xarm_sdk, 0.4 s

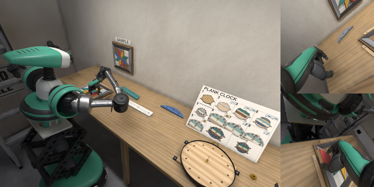R 338 -58 85, 0 -2 -100, -65 76 -1, 21, tips 14 21 124, 15 70 125, 7 44 63, -10 42 56, -22 41 51. L 404 415 186, 0 0 -100, -100 0 0, 28, tips 15 -17 124, 15 -77 126, 6 -43 74, -10 -40 66, -22 -39 59. Base. Camera -184 -951 764, 64 52 -57, 64 -77 2
right.set_servo_cartesian([338.1, -58.5, 85.3, -179.3, -1.0, -139.2])
right.set_gripper_position(184)
right.move_thumb(14.2, 21.4, 124.3)
right.move_index(14.6, 70.2, 125.2)
right.move_middle(6.6, 44.3, 62.7)
right.move_ring(-10.4, 42.2, 56.3)
right.move_little(-21.9, 41.1, 51.4)
left.set_servo_cartesian([403.5, 414.6, 185.9, -179.8, -0.1, -90.2])
left.set_gripper_position(251)
left.move_thumb(15.3, -16.7, 124.4)
left.move_index(14.9, -76.7, 125.7)
left.move_middle(6.4, -43.4, 74.3)
left.move_ring(-10.0, -40.5, 65.9)
left.move_little(-21.6, -38.9, 59.5)
base.move(0.0, 0.0, 0.0)

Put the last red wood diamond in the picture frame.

right.set_servo_cartesian([335.5, 39.8, 73.7, -179.8, -0.3, -135.6])
right.set_gripper_position(48)
right.move_thumb(15.8, 33.9, 121.7)
right.move_index(16.1, 59.7, 122.9)
right.move_middle(6.6, 44.3, 62.6)
right.move_ring(-10.6, 42.4, 56.1)
right.move_little(-21.1, 40.2, 52.1)
left.set_servo_cartesian([403.3, 414.7, 185.7, -179.7, -0.1, -90.2])
left.set_gripper_position(253)
left.move_thumb(15.0, -17.4, 124.4)
left.move_middle(6.4, -43.2, 74.1)
left.move_ring(-10.0, -40.5, 66.0)
left.move_little(-21.4, -38.9, 59.5)
